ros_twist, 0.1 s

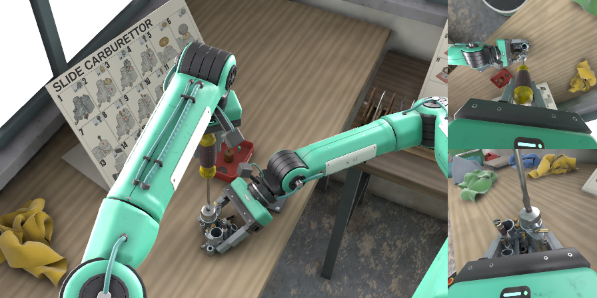R 558 -61 20, 34 81 -47, 92 -39 0, 75. L 576 -70 280, 10 -6 -99, 56 83 0, 31. Base. Camera 139 433 1053, 40 -51 -76, -79 -61 -1

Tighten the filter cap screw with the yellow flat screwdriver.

right_twist: {linear: {x: 0.000, y: 0.000, z: 0.000}, angular: {x: 0.00, y: 0.00, z: 0.00}}
right_gripper: {position: 0.065}
left_twist: {linear: {x: 0.003, y: 0.003, z: 0.018}, angular: {x: 0.00, y: 0.00, z: 1.07}}
left_gripper: {position: 0.000}
cmd_vel: {linear: {x: 0.000, y: 0.000}, angular: {z: 0.00}}
